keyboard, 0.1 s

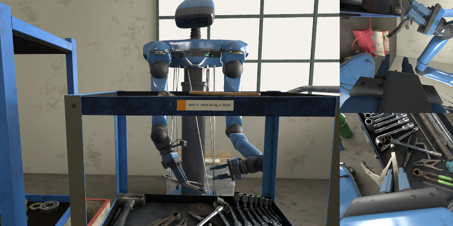R 56 405 964, 47 78 -41, -35 -25 -90, 17. L 208 417 1074, -95 26 14, -24 -95 19, 36. Camera 516, 0 12 99, 100 0 0

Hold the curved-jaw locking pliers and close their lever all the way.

R> d4 f3 w12 q6 l1 x17
